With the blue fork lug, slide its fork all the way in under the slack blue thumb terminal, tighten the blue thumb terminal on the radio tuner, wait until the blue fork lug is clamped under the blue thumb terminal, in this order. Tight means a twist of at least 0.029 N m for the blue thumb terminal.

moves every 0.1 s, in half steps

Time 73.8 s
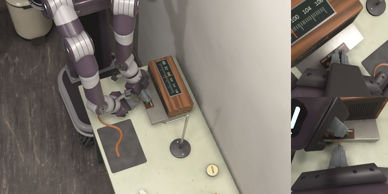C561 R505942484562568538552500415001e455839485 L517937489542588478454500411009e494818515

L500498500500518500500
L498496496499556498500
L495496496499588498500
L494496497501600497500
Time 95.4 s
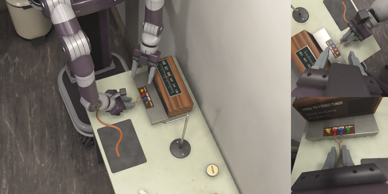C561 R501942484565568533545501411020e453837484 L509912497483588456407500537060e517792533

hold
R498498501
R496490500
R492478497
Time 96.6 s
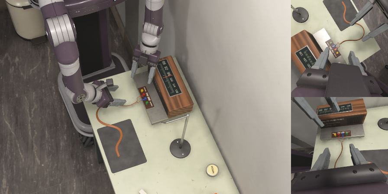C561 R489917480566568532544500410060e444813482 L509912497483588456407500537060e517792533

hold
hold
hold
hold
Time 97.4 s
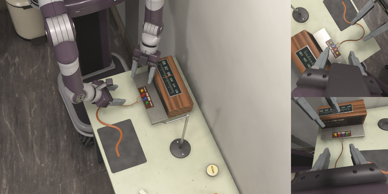C561 R489917480565568533545500411060e443812482 L509912497483588456407500537060e517792533

hold
hold
hold
hold
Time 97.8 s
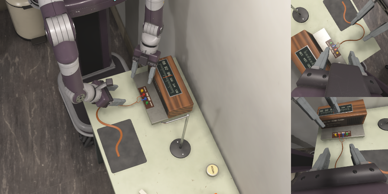C561 R489917480565568533545500411060e443812482 L509912497483588456407500537060e517792533

hold
hold
hold
hold
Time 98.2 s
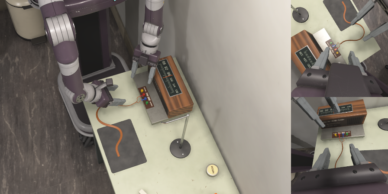C561 R489917480565568533545500411060e443812482 L509912497483588456407500537060e517792533

done
